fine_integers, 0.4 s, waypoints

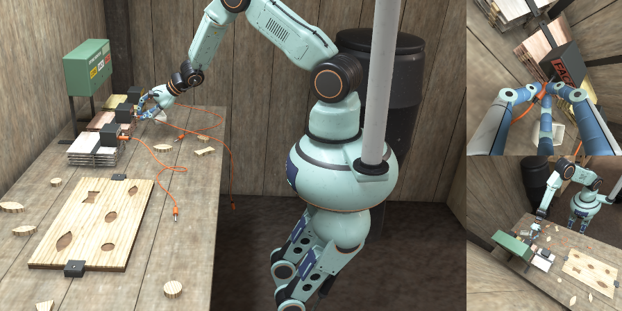R 597 -318 899, 73 -8 -67, 24 -90 37, 11, tips 0 -14 148, 10 5 147, -11 11 150. Base. Camera 314 1182 1529, -3 -88 -47, -100 2 3
59723,-31833,89935,26077,5478,11184,1080,0,-1355,14819,983,526,14685,-1092,1099,14955,0,0,0

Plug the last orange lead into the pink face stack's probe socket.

59891,-31883,89617,26107,5475,11139,1222,0,-1455,14819,932,553,14623,-1292,1099,14955,-3,26,0
